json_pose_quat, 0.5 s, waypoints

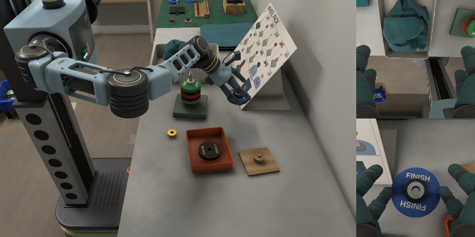R 640 -95 144, 71 -1 -70, -1 -100 0, 83, tips 18 -50 131, 19 49 131, -19 42 134, -19 -41 134. L 479 232 397, 0 0 -100, 0 -100 0, 112, tips 19 66 131, 19 -66 131, -19 -66 131, -19 66 131. Base. Camera 456 -877 716, -3 75 -66, 100 1 -3
{"right": {"position": [0.640, -0.095, 0.144], "rotation": [0.003, 0.923, -0.003, 0.385], "gripper": 0.083, "thumb": [0.018, -0.050, 0.131], "index": [0.019, 0.049, 0.131], "middle": [-0.019, 0.042, 0.134], "ring": [-0.019, -0.041, 0.134]}, "left": {"position": [0.479, 0.232, 0.397], "rotation": [0.000, -1.000, 0.000, 0.001], "gripper": 0.112, "thumb": [0.019, 0.066, 0.131], "index": [0.019, -0.066, 0.131], "middle": [-0.019, -0.066, 0.131], "ring": [-0.019, 0.066, 0.131]}, "base": [0.000, 0.000, 0.000]}

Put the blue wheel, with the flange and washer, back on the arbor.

{"right": {"position": [0.494, -0.023, 0.224], "rotation": [0.003, 0.924, -0.004, 0.383], "gripper": 0.082, "thumb": [0.018, -0.049, 0.131], "index": [0.019, 0.050, 0.131], "middle": [-0.019, 0.031, 0.134], "ring": [-0.019, -0.030, 0.133]}}
